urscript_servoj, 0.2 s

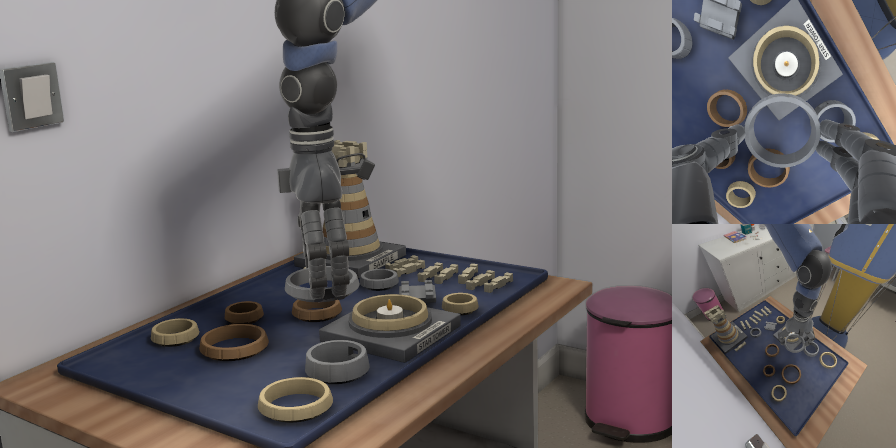R joints 104 16 -119 105 -63 6 40, 705 14 116, 1 0 -100, -73 68 -1, 95, tips 0 -62 177, 15 56 178, -15 55 178. Torso joints 703. Base. Camera -23 945 515, 58 -77 -27, -81 -58 -7
servoj([1.8198, 0.2786, -2.0744, 1.8368, -1.0959, 0.1050, 0.7031])
rq_move(97)
set_thumb([0.000, -0.062, 0.177])
set_index([0.015, 0.056, 0.178])
set_middle([-0.015, 0.055, 0.178])
set_torso([0.703])
set_base([0.000, 0.000, 0.0000])

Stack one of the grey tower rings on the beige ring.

servoj([1.8252, 0.3405, -2.0851, 1.9309, -1.0967, 0.0732, 0.7232])
rq_move(121)
set_thumb([0.000, -0.052, 0.177])
set_index([0.015, 0.048, 0.178])
set_middle([-0.015, 0.047, 0.178])
set_base([0.000, 0.000, 0.0001])
